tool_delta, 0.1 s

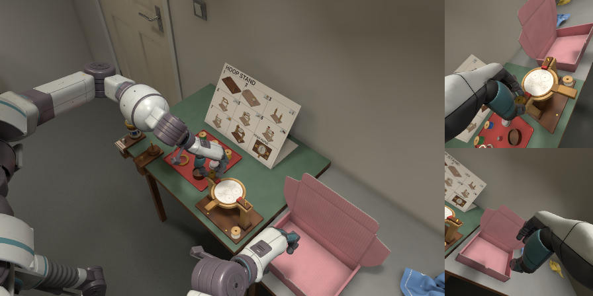R 111 840 369, 31 94 15, 70 -33 64, 56, tips 21 20 153, 30 96 155, 6 96 154. L -66 981 751, -1 100 1, -98 -1 -20, 21, tips 22 -38 152, 34 -79 154, 9 -80 154. Base. Camera 1164, -2 75 66, 100 3 0

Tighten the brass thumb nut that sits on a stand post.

R500500500500500500499t500500500i500500500m500499500 L499500500500501548485t501488497i499506498m499505498
